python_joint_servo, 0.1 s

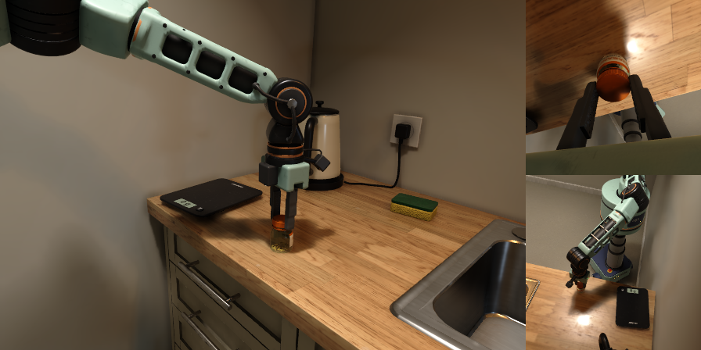R joints 34 77 -51 58 56 66 154, 436 -591 50, 0 -1 -100, -81 -58 0, 35. Torso joints 285. Camera -154 -587 338, 95 6 -31, 7 -100 3
arm.servo_j([0.594, 1.342, -0.893, 1.016, 0.976, 1.156, 2.689])
arm.gripper.move(0.035)
torso.move(0.285)

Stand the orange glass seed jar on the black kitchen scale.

arm.servo_j([0.576, 1.314, -0.897, 1.043, 0.966, 1.164, 2.693])
arm.gripper.move(0.026)
